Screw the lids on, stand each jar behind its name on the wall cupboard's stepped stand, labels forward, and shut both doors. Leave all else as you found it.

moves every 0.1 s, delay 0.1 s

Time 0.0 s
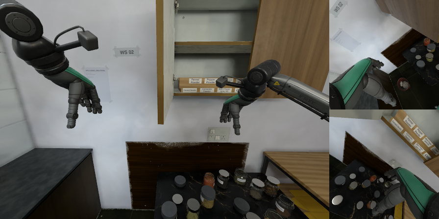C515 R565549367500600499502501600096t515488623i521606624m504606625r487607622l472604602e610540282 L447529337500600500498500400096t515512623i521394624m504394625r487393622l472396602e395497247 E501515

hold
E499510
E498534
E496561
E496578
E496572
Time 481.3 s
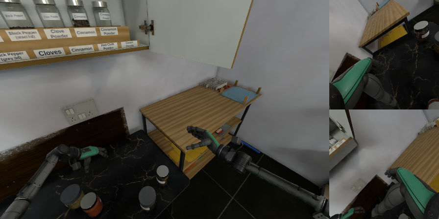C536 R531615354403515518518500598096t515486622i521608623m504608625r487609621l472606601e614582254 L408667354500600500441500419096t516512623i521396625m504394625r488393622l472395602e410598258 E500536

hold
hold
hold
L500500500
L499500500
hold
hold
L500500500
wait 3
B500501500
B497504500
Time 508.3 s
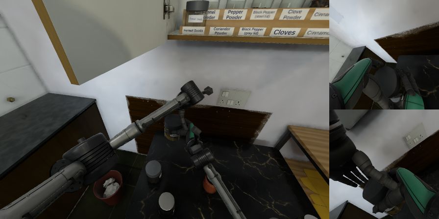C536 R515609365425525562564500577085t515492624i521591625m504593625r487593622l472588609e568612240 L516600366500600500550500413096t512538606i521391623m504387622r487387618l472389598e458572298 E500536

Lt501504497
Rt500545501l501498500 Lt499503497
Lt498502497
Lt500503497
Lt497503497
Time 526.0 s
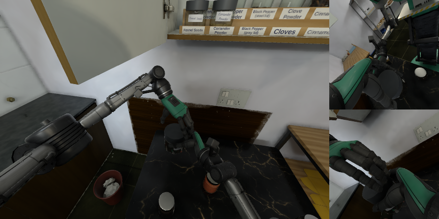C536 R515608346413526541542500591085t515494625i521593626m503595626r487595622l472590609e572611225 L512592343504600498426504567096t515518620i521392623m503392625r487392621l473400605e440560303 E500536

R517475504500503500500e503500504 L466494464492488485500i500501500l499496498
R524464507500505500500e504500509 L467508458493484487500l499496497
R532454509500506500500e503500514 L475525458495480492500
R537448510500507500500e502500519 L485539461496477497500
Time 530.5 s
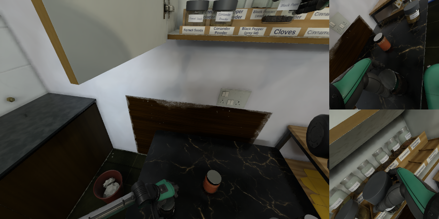C536 R602490392456526586589499546085t514494625i521593626m504595625r487595622l472590609e594551295 L506676308500600499415500447092t515506625i521400626m504396626r488395622l472397603e416603254 E500536

R481499534
R482500533
R485503527 L500499499
R490507519
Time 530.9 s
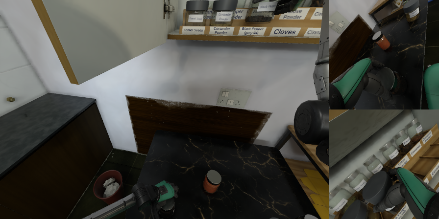C536 R594490407455526586589499546085t514494625i521593626m504595625r487595622l472590609e587544300 L506679308500600500415500447096t515511623i521398625m504395626r488395622l472397603e417603254 E500536

R495512509
R499514503
R500512499
R500507499t502545500
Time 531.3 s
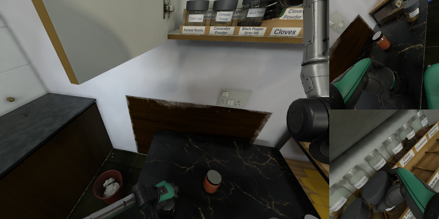C536 R591495412456526586589499546085t514494625i521593626m504595625r487595622l472590609e584545301 L506679308500600500415500447096t515511623i521398625m504395626r488395622l472397603e417603254 E500536

R500503499
hold
hold
hold
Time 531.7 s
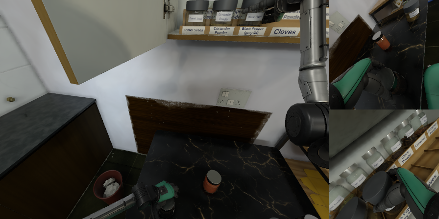C536 R591497412456526586589499546085t515494624i521593626m504595625r487595622l472590609e584547300 L506679308500600500415500447096t515511623i521397625m504395626r488395622l472397603e417603254 E500536

hold
hold
R500498498
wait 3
R500500499 Lt500493501i500504500m500505500r500505500l500504502
R500502500 Lt500487501i500510500m500510500r500511500l500508504
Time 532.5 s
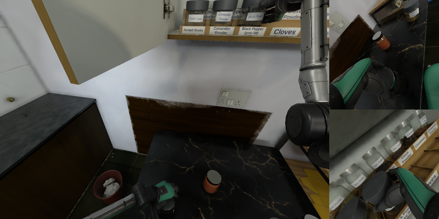C536 R591497412456526586589499546085t515494624i521593626m504595625r487595622l472590609e585547300 L506679308500600500415500447096t515511623i521397625m504395626r488395622l472397603e417603254 E500536

R499503500 Lt500488501m500511500r500511500l500508504
R499503499500500501500 Lt500494501i501506499m500511500r500511500l500503501
R500497499500500500500 Lt500507499i500507500m500512500r500511500l500504502
Li500511500m500512500r500512500l500509502
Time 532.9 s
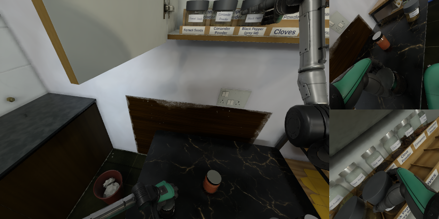C536 R591499412456526586589500546085t515494625i521593626m504595625r487595622l472590609e585549300 L506679308500600500415500447074t516498626i521408626m504408626r488408622l472405607e417603254 E500536

Li500510500m500499500r500505500l500511501
Lt500498500i500496499m500499499r499500500l500504500
Lt500495501i500494500r500498500
Lt500494501i500497500m500502500r500499500l500499500
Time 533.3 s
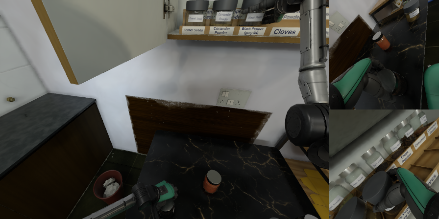C536 R591498412456526586589499546085t515493625i521593626m504595625r487595622l472590609e584548300 L506679308500600500415500447077t515507625i521416626m504413625r488417622l473416609e417603254 E500536

Lt500487501i500506500m500505500r500501500l500501500
Lt501472500i500514499m500509499
Lt502457496i499521498m500513498
R499499499500500501500 Lt502458495i499523498m500515498
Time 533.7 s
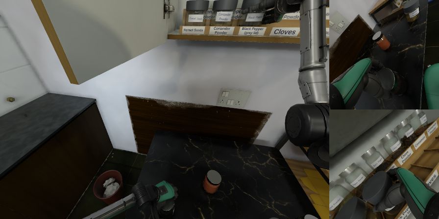C536 R591498412456526586589499546085t515493625i521593626m504595625r487595622l472590609e584548300 L506679308500600500415500447068t515497626i521414625m504414625r487417622l473415609e417603254 E500536

Lt502458493i499525497m501517497r500502500l500502500
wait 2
Lt502460493
R500498498
hold
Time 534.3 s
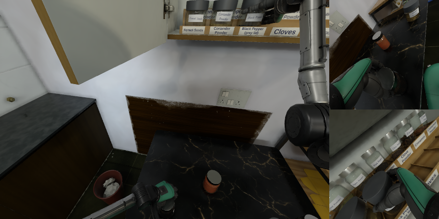C536 R591498412456526586589500546085t515493625i521593626m504595625r487595622l472590609e584548300 L506679308500600500415500447066t515495626i521414626m504413625r487419622l473417609e417603254 E500536

L500498499
hold
hold
Rt500540501i499474499m501486500r501493500 L500493500
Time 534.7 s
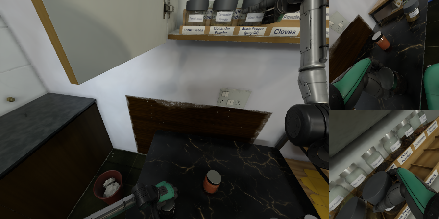C536 R591498412456526586589500546085t515493625i521593626m504595625r487595622l472590609e584548300 L506679307500600500415500447066t515495626i521414626m504413625r487419622l473417609e417603254 E500536

Rt500518502i499488500m500494500r500497500 L500487500
R500499498t500499500i500501500m500501500r500501500 L501476501
Rl500501500 L501466503500502500500
Rt501500500i500502500m500502500r500502500l500502499 L503456507500504500500
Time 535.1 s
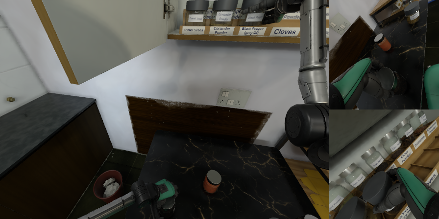C536 R591498412456526586589500546090t514490624i521594625m504596626r487596621l472590609e585548300 L507672308500600500415500447066t515495626i521414626m504413625r487419622l473417609e415602254 E500536

R500498498t501500500i500502500m500502500r500502500l500503499 L505450511500506500500
R502497495t501498500i500503500m500504500r500504500 L507446517500508500500
R505497491t502494497i501510499m500509500r500507500l500508497 L508445523500511500500
R509496484t501495498r501507500l500511495 L509447528499514500500
